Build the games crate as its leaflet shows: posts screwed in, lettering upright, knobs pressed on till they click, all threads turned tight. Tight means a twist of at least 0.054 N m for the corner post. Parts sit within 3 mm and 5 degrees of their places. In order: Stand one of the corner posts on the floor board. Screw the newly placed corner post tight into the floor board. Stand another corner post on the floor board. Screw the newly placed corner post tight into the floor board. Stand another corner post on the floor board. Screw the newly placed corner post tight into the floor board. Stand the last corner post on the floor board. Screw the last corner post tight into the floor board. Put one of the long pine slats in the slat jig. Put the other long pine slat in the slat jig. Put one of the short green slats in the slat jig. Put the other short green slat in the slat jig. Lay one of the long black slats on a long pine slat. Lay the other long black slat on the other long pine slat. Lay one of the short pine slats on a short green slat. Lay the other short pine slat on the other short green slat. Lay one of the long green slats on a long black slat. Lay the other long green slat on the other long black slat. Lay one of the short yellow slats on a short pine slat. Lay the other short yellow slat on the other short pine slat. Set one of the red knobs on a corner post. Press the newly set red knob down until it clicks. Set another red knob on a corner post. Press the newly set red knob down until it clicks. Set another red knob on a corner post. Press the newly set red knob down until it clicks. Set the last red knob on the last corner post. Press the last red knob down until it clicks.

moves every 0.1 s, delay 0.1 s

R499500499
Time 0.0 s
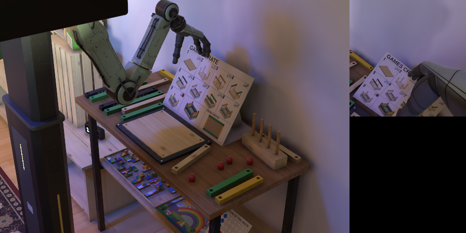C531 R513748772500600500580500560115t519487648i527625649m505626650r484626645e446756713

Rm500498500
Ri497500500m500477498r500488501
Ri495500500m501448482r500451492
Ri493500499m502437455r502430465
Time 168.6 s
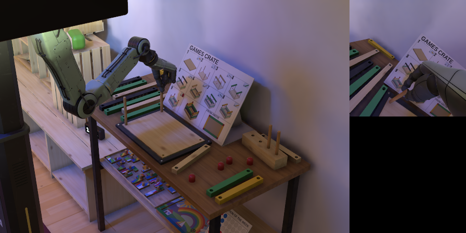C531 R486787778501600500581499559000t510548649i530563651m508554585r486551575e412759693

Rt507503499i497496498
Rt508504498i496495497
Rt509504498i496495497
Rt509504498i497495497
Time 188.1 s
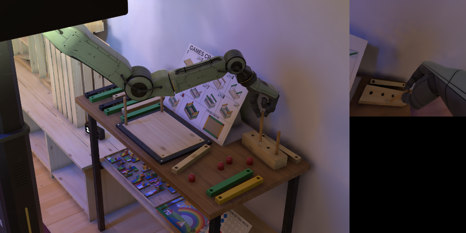C531 R579770697501600500599499513000t520542648i522567649m508554576r486551567e466733679

R453498499500497501500
R450499499500496502500
R448500498500496502500
R448501498500496501500
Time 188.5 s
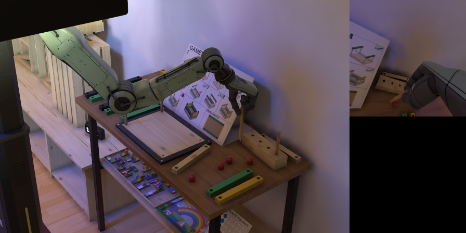C531 R559768697501600500598499518000t520542648i522567649m508554576r486551567e450746677

R448503499500496501500
R448505499500496502500
R448506498500496502500
R448507498500496502500
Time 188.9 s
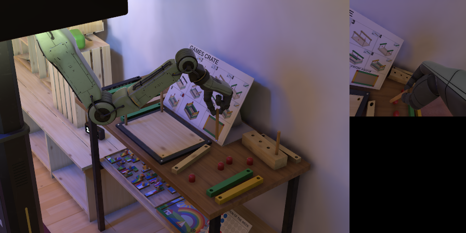C531 R536768696502600500597498524000t520542648i522567649m508554576r486551567e433756676

R449509498500496502500
R449511499500496501500
R449514499500496501500
R450516499500496501500
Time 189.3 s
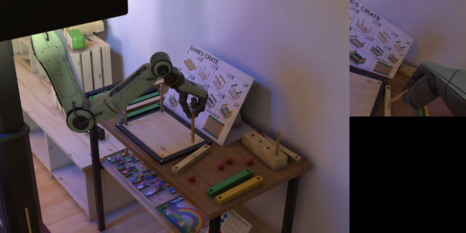C531 R513771696502600500596498529000t520542648i522567649m508554576r486551567e413762673

R454518498500496501500
R459519498500497501500
R470517499500498501500
R481513500
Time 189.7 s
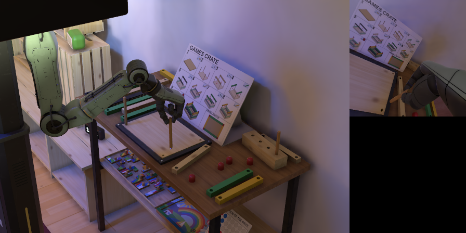C531 R493778695502600500594498534000t520542648i522567649m508554576r486551567e391764670

R491507500
R498503500501499501500
hold
R500501500500500501500
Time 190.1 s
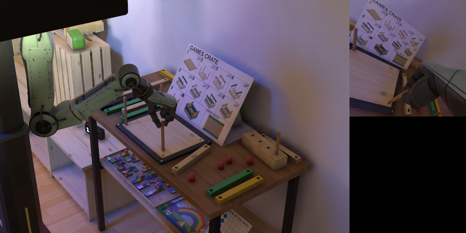C531 R488781695501600500593499536000t520542648i522567649m508554576r486551567e384763670

hold
hold
R501506500499500499500
R501510499
